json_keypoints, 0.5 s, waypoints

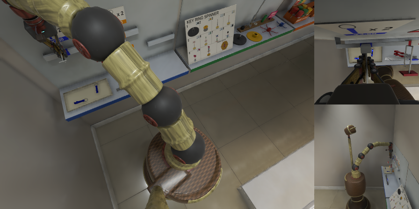R 745 199 308, 7 -2 -100, -20 -98 0, 3. Base. Camera 30 156 826, 35 -28 -89, -61 -79 1
{"arm": {"points": [736.2, 200.7, 427.3, 747.2, 210.0, 307.7, 742.6, 187.5, 307.7]}, "base": [0.0, 0.0, 0.000]}

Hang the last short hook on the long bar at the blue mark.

{"arm": {"points": [737.9, 199.0, 415.5, 748.5, 206.8, 295.8, 744.6, 187.2, 295.8]}}
